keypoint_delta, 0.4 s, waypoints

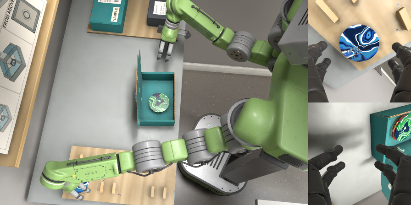R 40 1187 668, -20 91 -37, -12 -39 -91, 59, tips 18 -38 146, 18 37 146, -18 38 146, -18 -38 146. L -325 1227 104, -1 100 0, 70 0 -72, 118, tips 19 67 147, 18 -67 146, -18 -67 147, -18 67 146. Base. Camera 1287, 0 94 34, 100 0 0

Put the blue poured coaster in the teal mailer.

R500500500500502504499498496i500500500m500499500r500499500 L501520500484500517517499486t500488500i500513500m500512500r500487500 B500500500
